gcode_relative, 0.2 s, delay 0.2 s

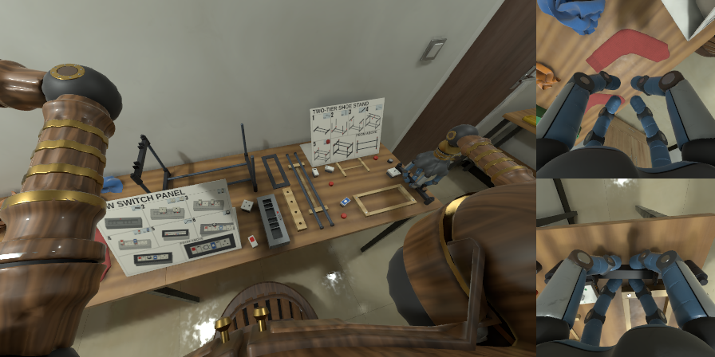R 470 -842 829, 0 0 -100, -68 74 0, 26, tips 0 -23 178, 23 -1 178, -1 22 178, -23 1 178. L 512 660 1149, 0 0 -100, 0 -100 0, 30, tips 0 25 179, 25 0 179, 0 -25 179, -25 0 179. Base. Head -13 51. Camera 109 -20 1536, 60 -14 -78, -23 -97 0

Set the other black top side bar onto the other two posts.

T1 G91 G1 X5.4 Y14.4 Z25.7 A0.0 B0.0 C0.0 S11.0
T2 G91 G1 X0.0 Y0.0 Z0.0 A0.0 B0.0 C0.0 S29.9
